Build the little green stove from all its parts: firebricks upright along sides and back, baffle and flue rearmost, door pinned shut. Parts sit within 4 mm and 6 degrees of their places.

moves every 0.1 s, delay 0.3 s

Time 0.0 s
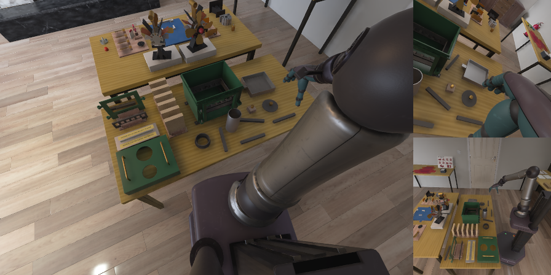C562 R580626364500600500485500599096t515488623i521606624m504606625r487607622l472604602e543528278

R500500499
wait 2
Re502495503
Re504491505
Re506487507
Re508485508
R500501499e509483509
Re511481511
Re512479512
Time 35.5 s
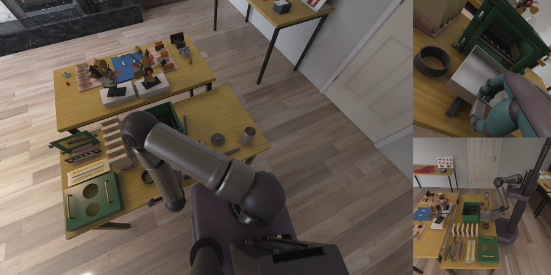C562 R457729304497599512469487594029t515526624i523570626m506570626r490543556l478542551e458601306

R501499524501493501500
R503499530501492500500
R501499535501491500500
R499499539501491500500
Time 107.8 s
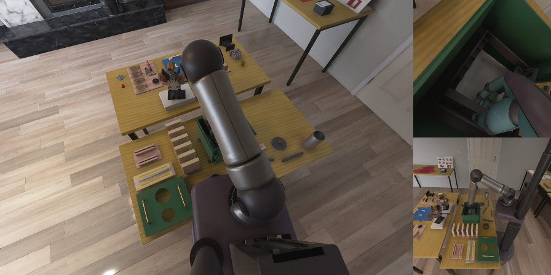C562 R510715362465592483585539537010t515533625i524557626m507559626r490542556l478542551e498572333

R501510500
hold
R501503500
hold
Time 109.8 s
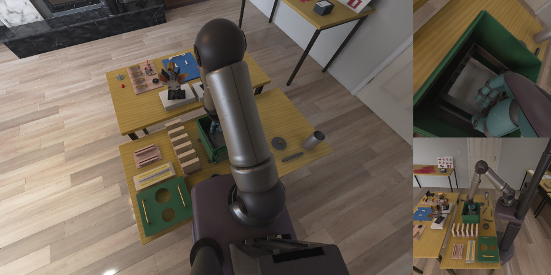C562 R512694362466592482584539537020t515529624i524564625m506564626r490541563l479539558e509554324

R522482501504459496500
R526485501505457497500r500499501
R529487500505457497500
R531489500506457498500
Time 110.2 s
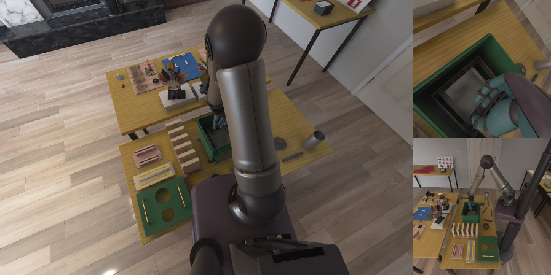C562 R515686363475594475570535562020t515529624i524564625m506564626r490541565l479539559e513548319

R533490498506457498500
R534492497506457499500
R534493496506457500500
R534494494506457500500e562495495
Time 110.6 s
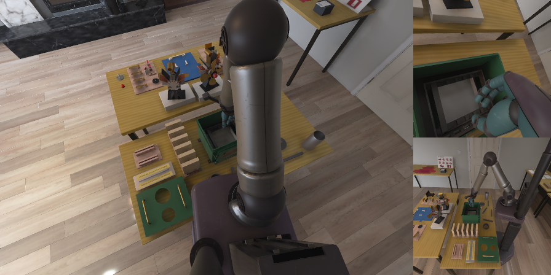C562 R525682363491596472536529589019t515530624i524564625m506564626r490540566l479539559e520544316

R535495493506457501500e570498492
R535496491506457502500e565501491
R534497489506457503500e553503492
R532499485505457503500e538505495
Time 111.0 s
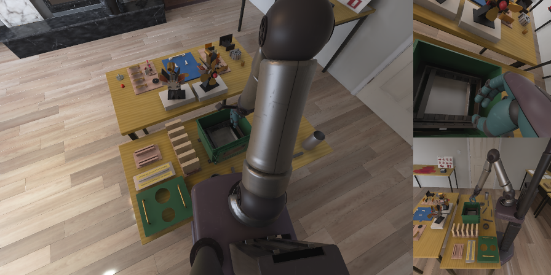C562 R535680362504597477492524597019t515530624i524564625m506564626r490540566l479539559e534542315

R530501481504456504500
R528504477504456504500
R526505474503457505500
R523509470503457505500
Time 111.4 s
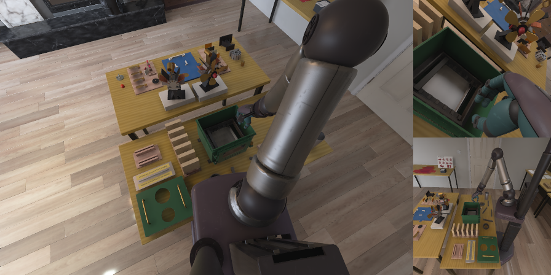C562 R546679360510599487449517584019t515530624i524564625m506564626r490540566l479539559e551542313

R518512465502457505500
R511517458502457505500e525517510
R504522451501458506500e525519511
R495529445501462506500e525522513
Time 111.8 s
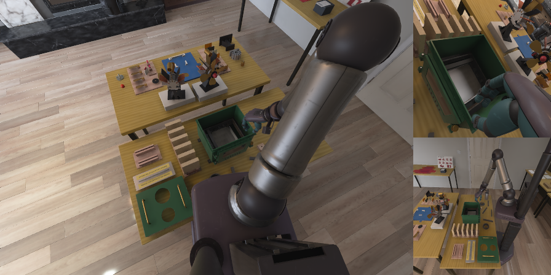C562 R553681353509599495415511552019t515530624i524564625m506564626r490540566l479539559e559545314

R487535442500466505500e524526517
R480540443500472504500e525530519
R476544445500478503500e527536521
R474549449499483502500e531545522
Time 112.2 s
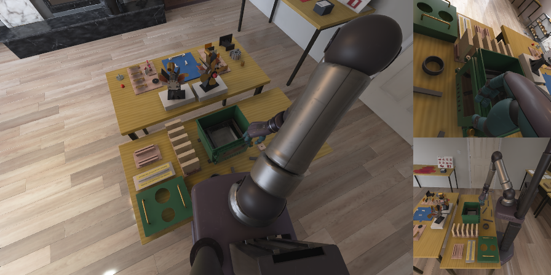C562 R554688338505600500401505511019t515530624i524564625m506564626r490540566l479539559e566550317

R474553454499488502500
R476559461499491501500
R480563468
R485566477500497500500
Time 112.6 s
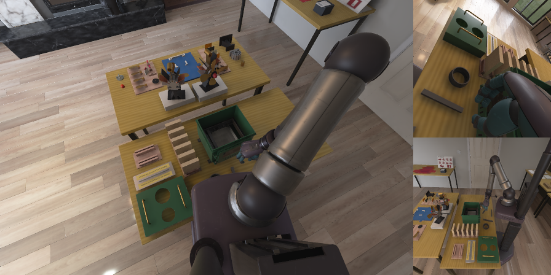C562 R548703322502600500401502486019t515530624i524564625m506564626r490540566l479539559e575561324

R490565486e533577507
R495556492e525565503
R497543496
R499526498
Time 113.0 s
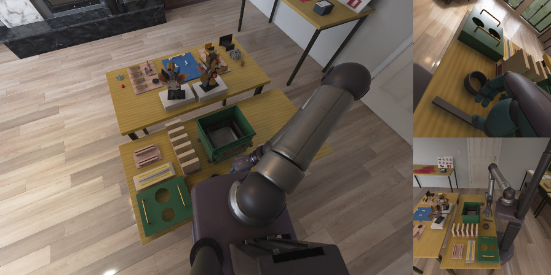C562 R541725312501600499402501480019t515530624i524564625m506564626r490540566l479539559e589589330

R499513499
hold
R500501499
hold
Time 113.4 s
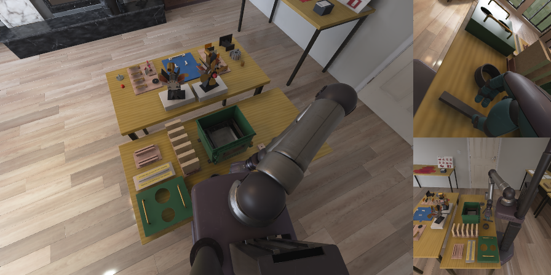C562 R541736311501600500402501480019t515530624i524564625m506564626r490540566l479539559e593601331

hold
R500506499
R499512499501500501500
R499518498
R500518499
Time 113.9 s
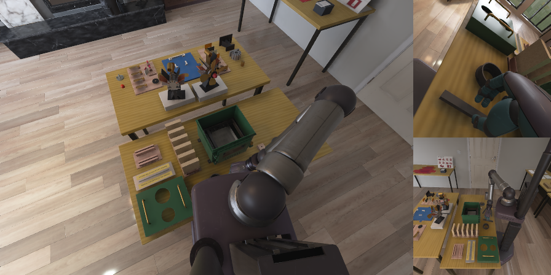C562 R541737311501600500402501480019t515530624i524564625m506564626r490540566l479539559e593602331

R500513499
hold
hold
hold
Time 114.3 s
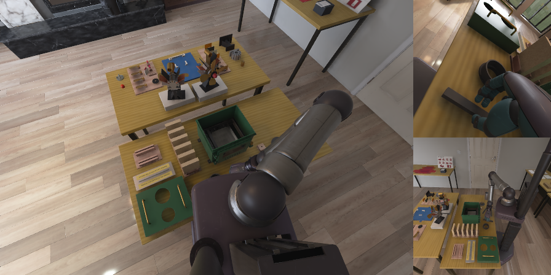C562 R540742311500600500402500480019t515530624i524564625m506564626r490540566l479539559e594607331

hold
hold
hold
R499500499
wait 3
Rt500504500i500496500m500494499
hold
Rt500504500m500495500
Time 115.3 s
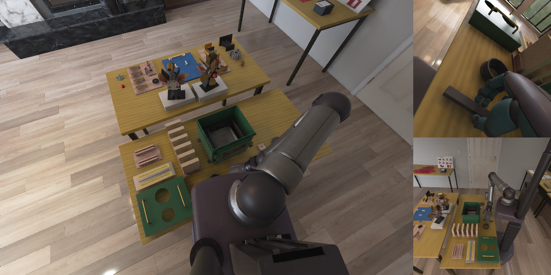C562 R540743311500600500402500480019t515530624i524564625m506564626r490540566l479539559e594609331

Rt500499500i499496500m500501500
Rm500501500
Rt500502499i500501500m500499499
Rt501511497i500499499m500495498r500500499l500500499
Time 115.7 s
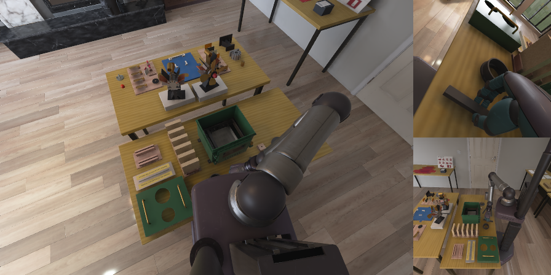C562 R540743311500600500402500480013t515532625i524560625m506560626r490540566l479539559e594609331

Rt502518495i499495498m500492497r500500497l501500497
R500498499t502521493i498491497m499490496
R500490499t502519494r500500497l501501497
R500480499m499490496r500500497l501501497
